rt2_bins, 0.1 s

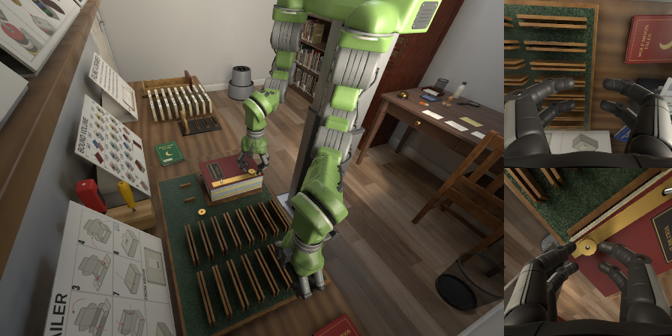R 360 128 117, 0 0 -100, 83 -55 0, 32, tips 19 -24 147, 18 24 146, -18 24 147, -18 -24 146. L 437 546 142, 0 1 -100, -1 100 1, 36, tips 18 27 131, 18 -26 131, -18 -26 130, -18 26 131. Base. Camera 655 717 695, -33 -67 -66, -91 40 5

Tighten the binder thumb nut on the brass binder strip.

0 131 128 128 128 128 172 190 128 128 128 128 128 128 128 128 128 128 128 128 128 128 128 128 128 128 182 128 128 128 128 128 128 128 128 128 128 128 128 128 128 128
